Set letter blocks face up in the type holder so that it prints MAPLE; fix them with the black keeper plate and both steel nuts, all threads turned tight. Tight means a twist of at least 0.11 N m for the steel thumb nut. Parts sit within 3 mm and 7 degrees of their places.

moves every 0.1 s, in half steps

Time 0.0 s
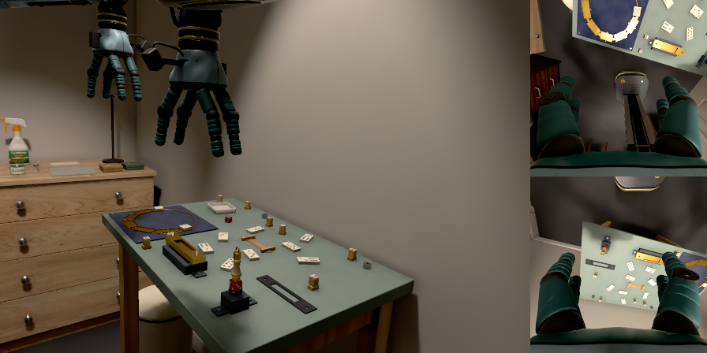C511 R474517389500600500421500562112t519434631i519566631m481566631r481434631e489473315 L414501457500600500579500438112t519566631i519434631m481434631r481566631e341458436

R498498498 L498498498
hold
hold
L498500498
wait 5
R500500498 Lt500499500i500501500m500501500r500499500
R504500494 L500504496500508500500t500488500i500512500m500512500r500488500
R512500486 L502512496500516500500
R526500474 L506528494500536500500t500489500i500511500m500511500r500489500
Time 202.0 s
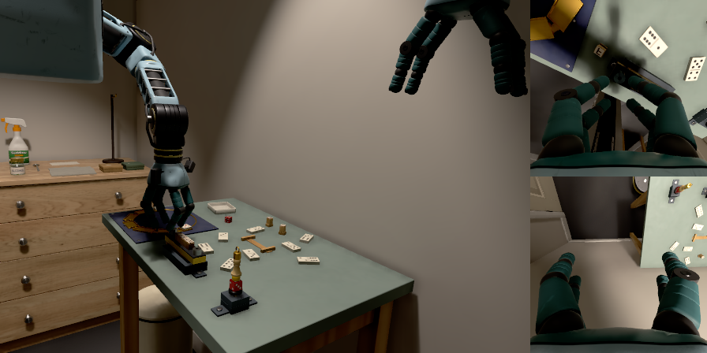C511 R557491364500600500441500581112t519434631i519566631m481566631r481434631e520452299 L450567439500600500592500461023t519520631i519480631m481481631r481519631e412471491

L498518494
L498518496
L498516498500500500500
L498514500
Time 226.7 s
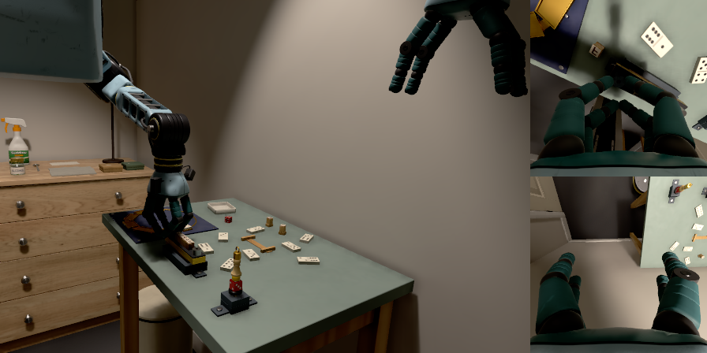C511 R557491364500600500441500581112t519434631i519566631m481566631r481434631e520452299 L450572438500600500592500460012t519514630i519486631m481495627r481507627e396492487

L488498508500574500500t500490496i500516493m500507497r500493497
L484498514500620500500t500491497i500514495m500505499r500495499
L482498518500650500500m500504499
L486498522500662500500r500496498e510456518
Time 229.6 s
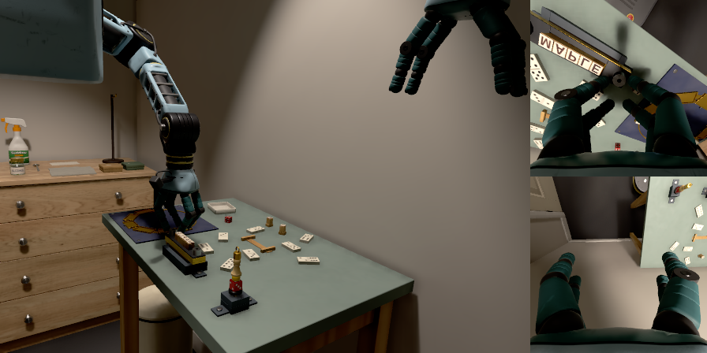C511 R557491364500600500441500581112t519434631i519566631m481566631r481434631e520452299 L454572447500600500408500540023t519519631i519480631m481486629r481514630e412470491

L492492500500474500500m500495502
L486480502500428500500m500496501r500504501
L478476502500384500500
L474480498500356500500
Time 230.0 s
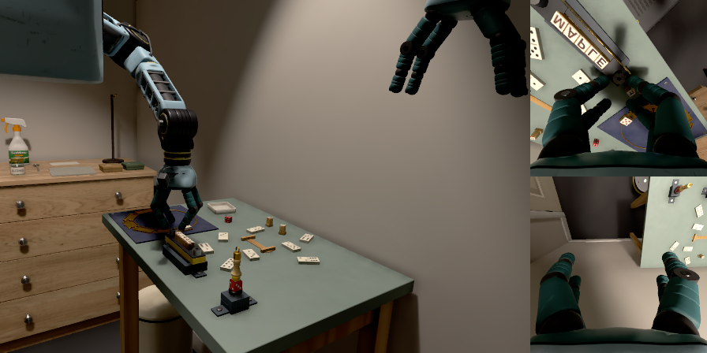C511 R557491364500600500441500581112t519434631i519566631m481566631r481434631e520452299 L452569447500600500400500503023t519519631i519480631m481481631r481519631e409471492

L474490496500344500500
L474496490500340500500
L478500486500338500500e466532498
L480500482500338500500e472532496
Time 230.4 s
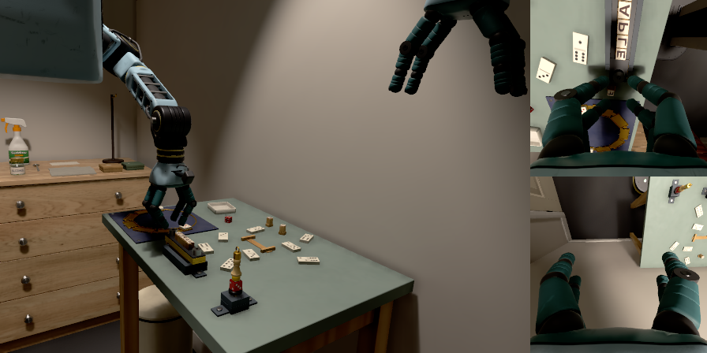C511 R557491364500600500441500581112t519434631i519566631m481566631r481434631e520452299 L449568446500600500431500427023t519520631i519480631m481481631r481519631e402476493

L486500478500338498500e478532494
L490500474500338498500
L496500474502336498500
L500500474500336500500
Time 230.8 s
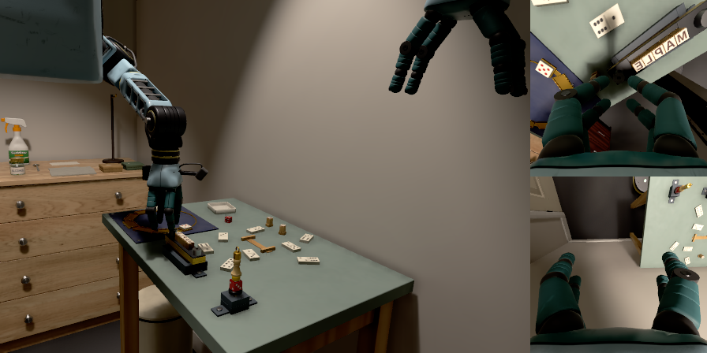C511 R557491364500600500441500581112t519434631i519566631m481566631r481434631e520452299 L448568442500600500511500401023t519520631i519480631m481481631r481519631e398481492

L506500476500338500500
L512500478500338500500
L514506482500358500500
L510520488500392500500
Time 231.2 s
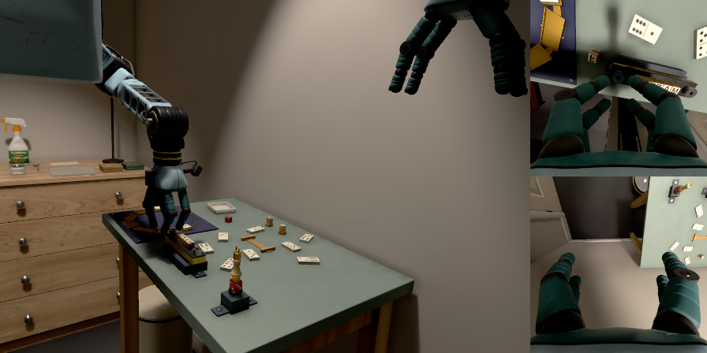C511 R557491364500600500441500581112t519434631i519566631m481566631r481434631e520452299 L449569439500600500576500434023t519520631i519480631m481481631r481519631e397488489

L506524494500432498500e506522488
L502520496500464498500
hold
hold
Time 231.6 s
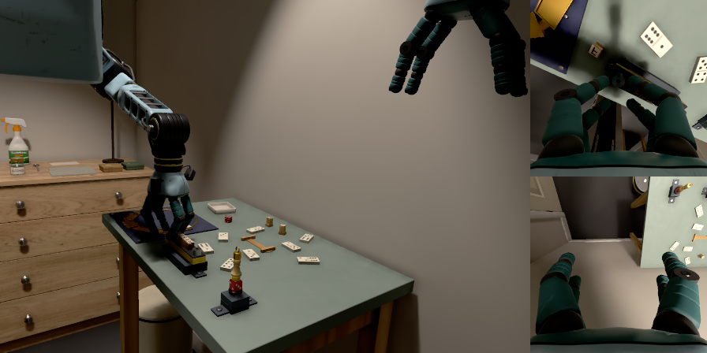C511 R557491364500600500441500581112t519434631i519566631m481566631r481434631e520453299 L450572438500600500592500460023t519520631i519480631m481481631r481519631e398491488

hold
hold
Lt500495500i500505500m500504500r500495500
hold
Li500505500
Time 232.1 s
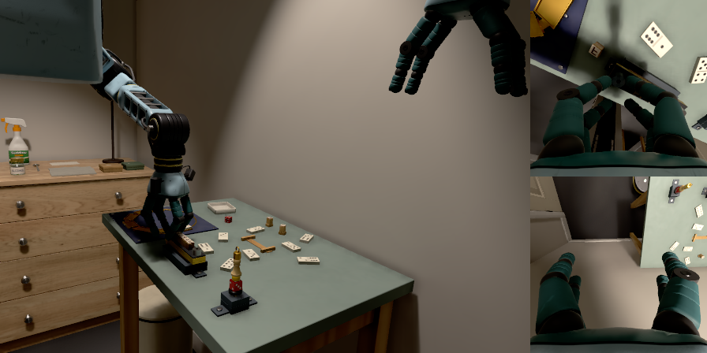C511 R557491364500600500441500581112t519434631i519566631m481566631r481434631e520453299 L450572438500600500592500460017t519516631i519483631m481483631r481516631e398491488

Lt500498499i500503499m500502499r500497499
Lt500493497i500512495m500510496r500489496
Lt499487494i500519491m500518492r500482491
L496498502500508500500t499486494i500521490m500519492r500482491
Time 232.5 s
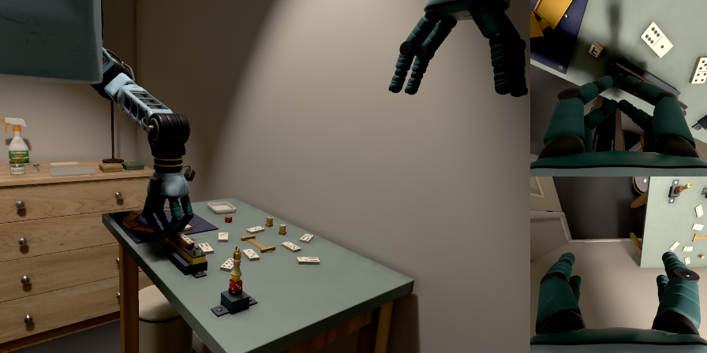C511 R557491364500600500441500581112t519434631i519566631m481566631r481434631e520453299 L450572438500600500592500460012t519514630i519485630m481492628r481507628e398491488

L492498506500550500500t500486494i500521490
L486498510500598500500t500487495i500520491m500510495r500490495
L482498516500638500500m500509496r500490496
L482498520500658500500t500488496i500519492r500491496
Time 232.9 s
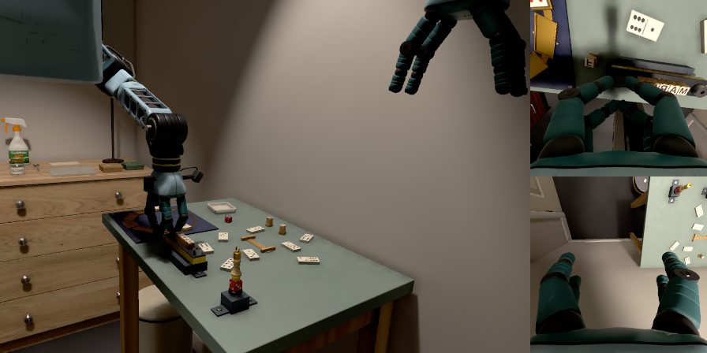C511 R557491364500600500441500581112t519434631i519566631m481566631r481434631e520453299 L449572440500600500570500428012t519514630i519486630m481494627r481505627e398488489

L486498524500666500500t500489496i500518493m500508497r500492497e512456516
L492498526500668500500t500490496i500517493m500507497r500493497e514454516
L498498526500668500500t500491497i500515494m500505498r500495498e522452514
L504500526500668500500t500492497i500512495m500503498r500497498
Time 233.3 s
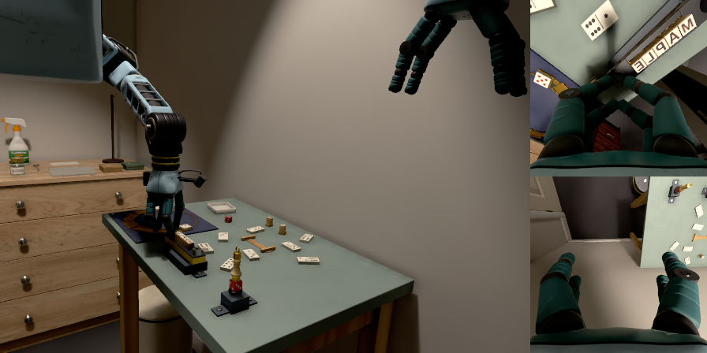C511 R557491365500600500441500581112t519434631i519566631m481566631r481434631e520452299 L447572443500600500489500401012t519514630i519486631m481494628r481506628e400481491

L510498524500668500500t500493498i500511496m500501499r500498499
L516498522500668500500t500494498i499509497m500500499r500499500
L520498516500668500500t500495498m500500501r500501500
L522500512500668500500i499508497
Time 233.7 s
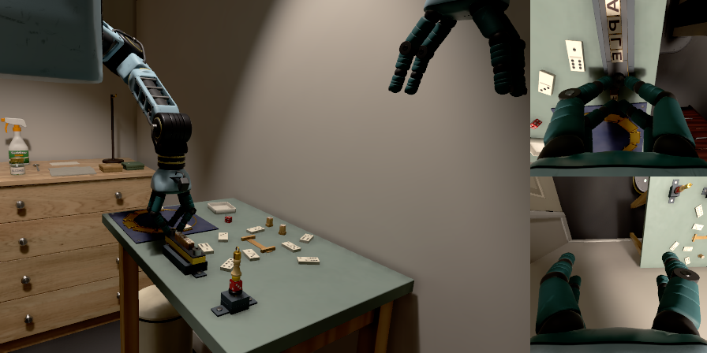C511 R557491364500600500441500581112t519434631i519566631m481566631r481434631e520452299 L450572447500600500410500457013t519515631i519485631m481492628r481507628e404475492

L524500506500668500500i499508497m500500501e538478496
L524500500500660500500i499508497
L516498498500618500500t500494498i499509497m500501499r500498500
L510498498500570500500i499510496m500502498r500498499
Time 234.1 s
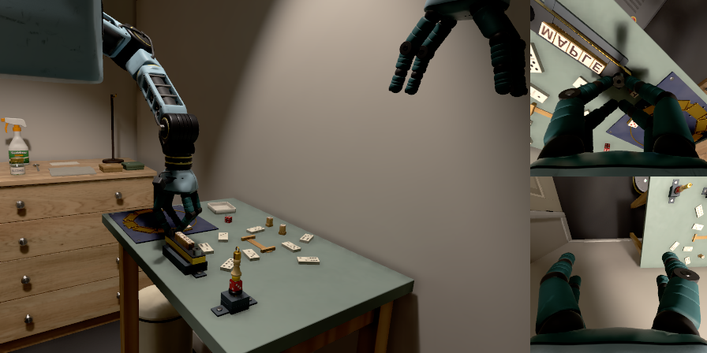C511 R557491364500600500441500581112t519434631i519566631m481566631r481434631e520452299 L454572447500600500406500533013t519515631i519485631m481492629r481507628e410472491

Lt500493498i499510496r500497499
Li499510496m500502499r500498499
Li499510496r500498499
hold
Lt500495498i499508497
L498498500t500498499i500503499m500501500r500499500
Lt500501500i500499500m500499500r500501500
Lt500503500i500497500m500497500r500504500
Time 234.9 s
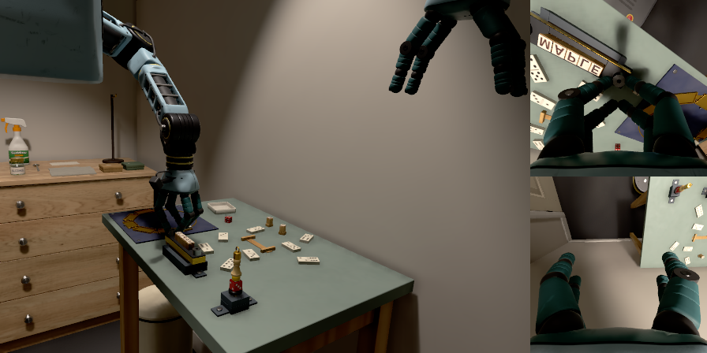C511 R557491364500600500441500581112t519434631i519566631m481566631r481434631e520452299 L454572447500600500408500540015t519516631i519484631m481492628r481507628e411471491

Lt500504500i500496500m500496500r500504500
hold
Lt500501500m500496501r500505501
Lm500494502r500507502
